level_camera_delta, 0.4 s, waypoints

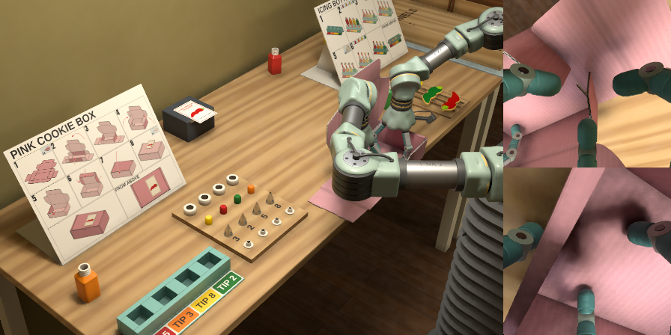R 434 1105 1613, 2 100 3, -63 4 -78, 80, tips 0 -49 147, 42 22 146, -42 23 146. L 283 1031 1412, 8 99 10, -69 13 -71, 47, tips 0 31 133, 28 -16 133, -27 -16 133. Base. Camera 1123, 1 59 81, 100 -1 0

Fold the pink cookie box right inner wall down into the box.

R500506498501501499503t500501500i501504501m500502501 L486554502501490498501t500500500i500500500m500500500 B501500500
